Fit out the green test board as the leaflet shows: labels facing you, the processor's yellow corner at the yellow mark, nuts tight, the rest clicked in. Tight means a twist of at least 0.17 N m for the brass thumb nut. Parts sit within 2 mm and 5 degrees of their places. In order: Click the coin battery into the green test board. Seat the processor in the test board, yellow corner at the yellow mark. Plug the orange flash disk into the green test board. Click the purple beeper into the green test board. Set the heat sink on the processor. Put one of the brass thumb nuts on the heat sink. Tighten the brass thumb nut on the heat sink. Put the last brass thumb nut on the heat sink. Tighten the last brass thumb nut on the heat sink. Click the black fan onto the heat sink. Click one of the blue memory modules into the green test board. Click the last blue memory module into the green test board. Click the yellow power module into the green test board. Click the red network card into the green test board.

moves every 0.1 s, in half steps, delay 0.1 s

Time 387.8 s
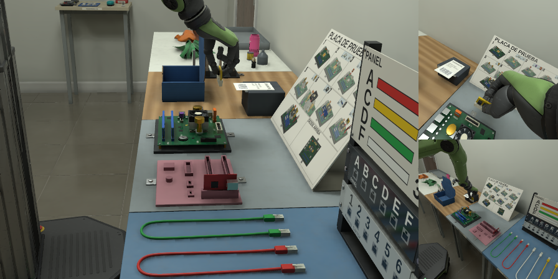C523 R506573537497599517599500515004t515537624i523557625m507556625r490543556e455466494

hold
hold
R500504500
R500514500e500514502
R500530502e502528502
R500544502e505540505
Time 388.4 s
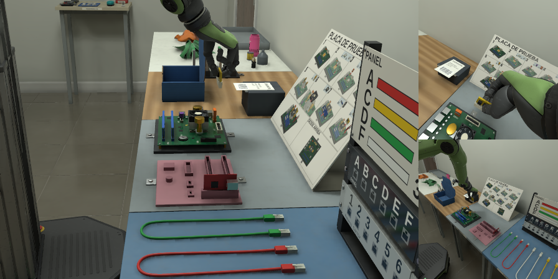C523 R506576537497599517599500516004t515537624i523557625m506556625r490543556e455469494

R500556502e509546509
R502560500e512546513
R502558500500500498500e509546509
R500552502e504546503
R500550502e502546502
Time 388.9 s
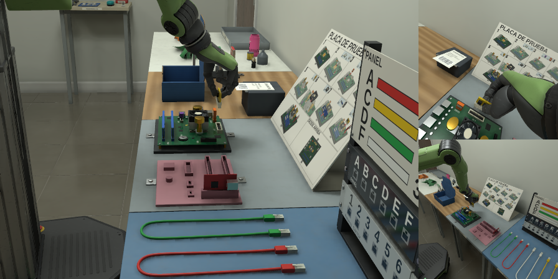C523 R506590537497599515599501515004t515537624i523557625m506556625r490543556e456481495

R500550502e500546500
R500550502e500546500
R500542502e495546495
R502528502e493536491
hold
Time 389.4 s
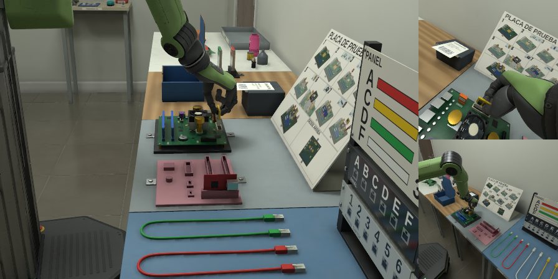C523 R506600537498599516599500515004t515537624i523557625m506556625r490543556e455493494

hold
hold
hold
hold
hold
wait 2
